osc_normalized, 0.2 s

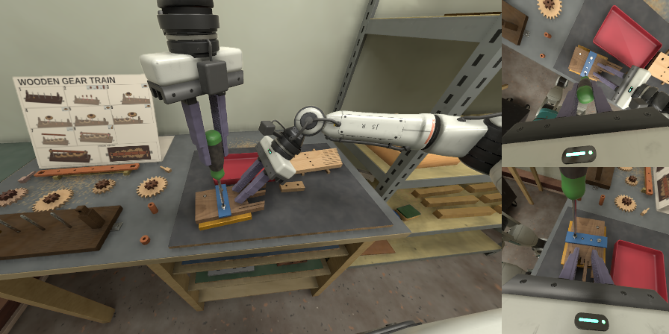R 457 -58 62, 0 65 -76, 100 1 0, 30. L 425 -10 231, 0 0 -100, 53 -85 0, 31. Base. Camera 150 -19 425, 74 -17 -65, -23 -97 0

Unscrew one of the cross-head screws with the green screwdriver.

[0.000, 0.000, 0.000, 0.000, 0.000, 0.000, 0.53, -0.005, -0.003, 0.000, -0.003, 0.002, 0.720, 1.00, 0.000, 0.000, 0.000]
